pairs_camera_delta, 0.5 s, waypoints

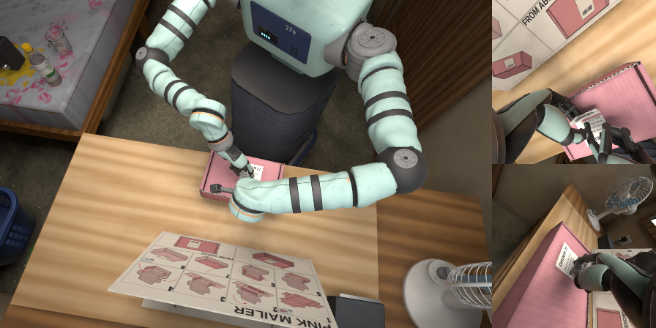R -35 21 821, -19 50 84, 83 54 -14, 0, tips 27 66 80, 24 93 101, 4 34 54. L 11 58 784, 0 -54 84, -15 -83 -54, 25, tips 13 -20 105, 18 -58 105, 3 -58 105. Base. Camera 1600, 5 -39 -92

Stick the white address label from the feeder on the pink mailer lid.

R: position x=-5 y=+7 z=+10 rotation rx=+1.3 ry=-2.3 rz=+2.0 thumb thumb_x=+0 thumb_y=+0 thumb_z=-1 index index_x=-3 index_y=-20 index_z=+5 middle middle_x=+0 middle_y=-1 middle_z=+0 | L: position x=-1 y=+8 z=-3 rotation rx=+0.1 ry=+0.0 rz=+0.0 grip=-1 thumb thumb_x=+0 thumb_y=+0 thumb_z=+0 index index_x=+0 index_y=+0 index_z=+0 middle middle_x=+1 middle_y=+0 middle_z=+0 | base forward=+0 left=+0 turn_left=+0.0
